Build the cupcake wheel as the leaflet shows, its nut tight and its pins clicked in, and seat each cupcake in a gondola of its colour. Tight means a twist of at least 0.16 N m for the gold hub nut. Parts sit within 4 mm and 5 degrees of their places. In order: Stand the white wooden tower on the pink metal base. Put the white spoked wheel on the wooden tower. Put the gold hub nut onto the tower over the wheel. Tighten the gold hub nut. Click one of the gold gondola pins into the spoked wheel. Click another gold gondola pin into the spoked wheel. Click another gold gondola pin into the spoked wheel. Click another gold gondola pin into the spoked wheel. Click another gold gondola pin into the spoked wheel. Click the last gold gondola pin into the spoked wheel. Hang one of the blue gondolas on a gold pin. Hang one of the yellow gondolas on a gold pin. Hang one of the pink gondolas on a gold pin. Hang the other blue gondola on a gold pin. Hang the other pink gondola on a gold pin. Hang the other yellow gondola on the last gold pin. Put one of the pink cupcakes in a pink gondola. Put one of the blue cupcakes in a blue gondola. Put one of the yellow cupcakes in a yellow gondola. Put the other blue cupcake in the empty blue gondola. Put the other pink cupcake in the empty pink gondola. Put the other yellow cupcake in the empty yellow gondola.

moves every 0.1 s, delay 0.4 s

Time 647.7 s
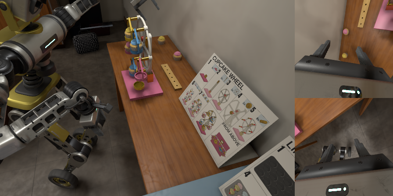C545 R455660372521597514499514401063e390617317 L508613537560580499421559485083e417600567

L521520511493483500500
L520521510492483500500
L519521508491484499500
L518522506491484498500
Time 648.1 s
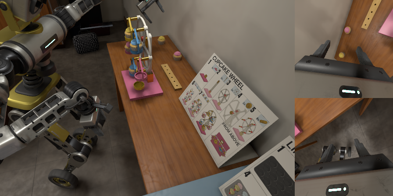C545 R455660372521597514499514401063e390617317 L518621542557582505426554461083e422598565

L516523505491484498500
L514523503491485497500
L511524501490485496500
L510524499489485495500
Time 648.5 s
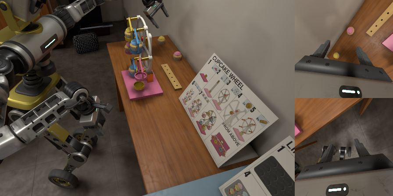C545 R455660372521597514499514401063e390617317 L526631546556582509440548436083e427597563

L508524498489486495500
L506524496490486494500
L505524495490486493500
L504524494489487493500
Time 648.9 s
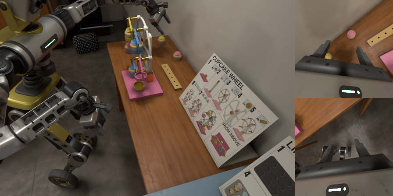C545 R455660372521597514499514401063e390617317 L532643546559580510462538415083e430599561

L503525494489487493500
L504526494489487492500e503502497
L505526493489487492500e507503497
L506525494489487493500
